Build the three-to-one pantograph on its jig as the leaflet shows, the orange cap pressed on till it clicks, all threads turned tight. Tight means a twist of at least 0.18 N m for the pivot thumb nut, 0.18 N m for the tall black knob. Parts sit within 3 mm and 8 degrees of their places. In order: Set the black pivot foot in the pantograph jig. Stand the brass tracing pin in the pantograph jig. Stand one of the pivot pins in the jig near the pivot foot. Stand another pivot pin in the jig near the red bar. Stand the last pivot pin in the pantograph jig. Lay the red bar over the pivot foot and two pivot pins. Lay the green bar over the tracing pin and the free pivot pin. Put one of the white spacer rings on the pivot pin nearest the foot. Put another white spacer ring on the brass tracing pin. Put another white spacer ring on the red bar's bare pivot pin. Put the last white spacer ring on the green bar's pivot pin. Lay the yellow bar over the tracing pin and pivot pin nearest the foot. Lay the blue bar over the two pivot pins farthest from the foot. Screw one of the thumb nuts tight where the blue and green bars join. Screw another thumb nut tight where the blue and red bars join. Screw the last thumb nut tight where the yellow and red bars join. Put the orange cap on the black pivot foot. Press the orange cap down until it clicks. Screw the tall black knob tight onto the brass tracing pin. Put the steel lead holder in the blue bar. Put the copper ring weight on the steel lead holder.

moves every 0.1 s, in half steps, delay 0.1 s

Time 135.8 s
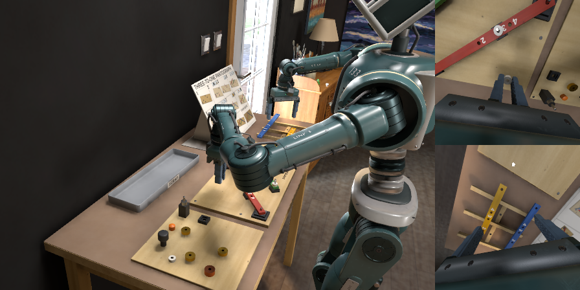C525 R571635613499600500405500470110e645567617 L506643498499600498458498409016e516590423

L527494629
L526496628
L524498624
L521502609
L518506588
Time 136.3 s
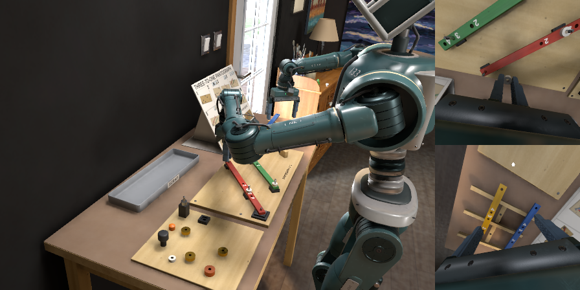C525 R571635613499600500405500470110e645567617 L512642528499600498458498409016e517591450

L510512557
L506516532
L501512513e505498511
Le499494503
hold
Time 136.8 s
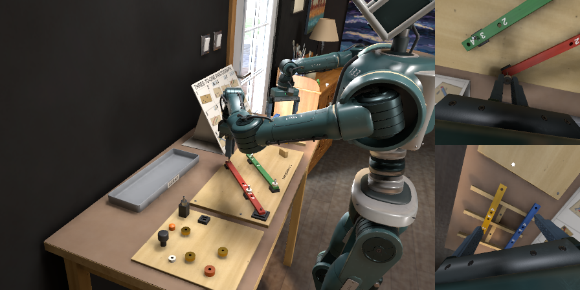C525 R571635613499600500405499470110e645567617 L514645539499600499458498409016e521590464

hold
hold
L500502500
L500508500
L500512500
L500512500
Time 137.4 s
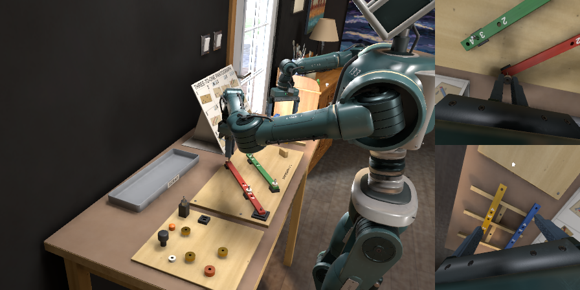C525 R571635613499600500405499470110e645567617 L514646539499600499458498409016e521591464

L499510498
L499512498
L500512500
L500512500
L500500500
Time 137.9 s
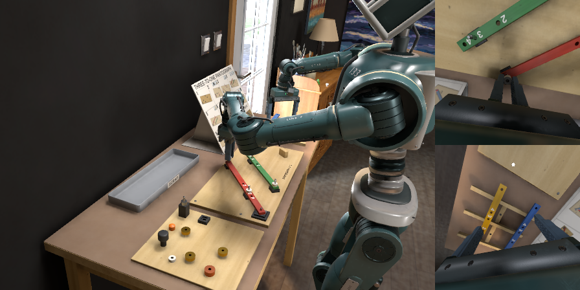C525 R571635613499600500405499470110e645567617 L514649539499600499458498409016e522592464

hold
hold
hold
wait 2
L503500501
L506502501
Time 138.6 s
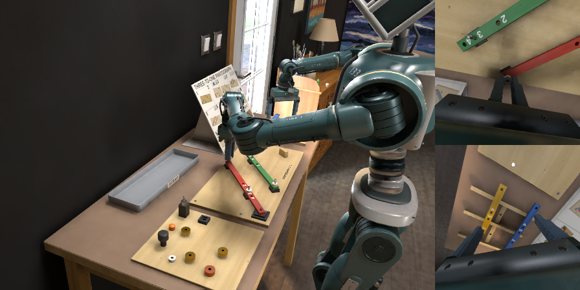C525 R571635613499600500405499470110e645567617 L514649539499600499458498409016e522592464

L502502503
L498502504
L493500500
L495500496
L499500494
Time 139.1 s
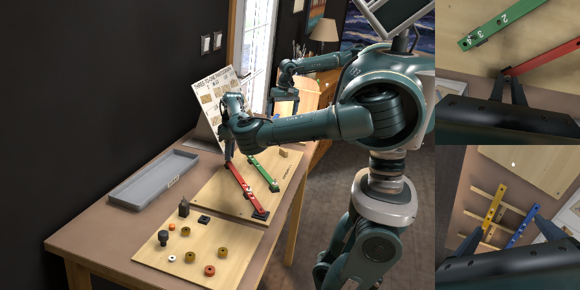C525 R571635613499600500405499470110e645567617 L513649539499600499458498409016e522592464

L504500495
L506500499
L505500504
L502502503
L498502501
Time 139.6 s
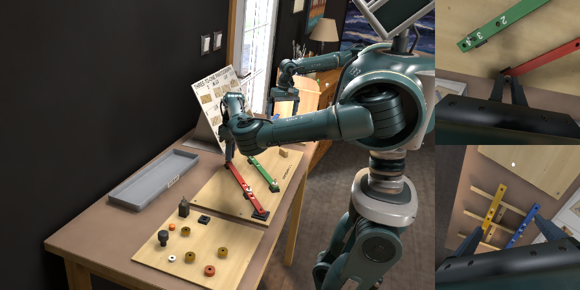C525 R571635613499600500405499470110e645567617 L514649539499600499458498409016e522593464

L497500499
L497500499
hold
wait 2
L500504500
L500508500
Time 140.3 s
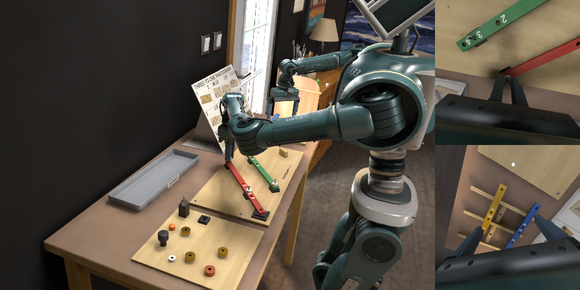C525 R571635613499600500405499470110e645567617 L514649538499600499458498409016e522593464

L500510500
L501510502
L501510502
L500510500
hold
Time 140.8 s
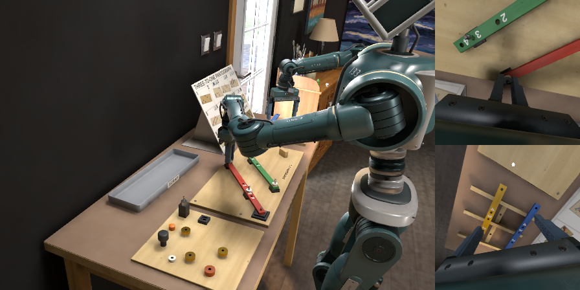C525 R571635613499600500405499470110e645567617 L514652539499600499458498409016e523594464

hold
hold
L500500500500500500512
hold
hold
hold
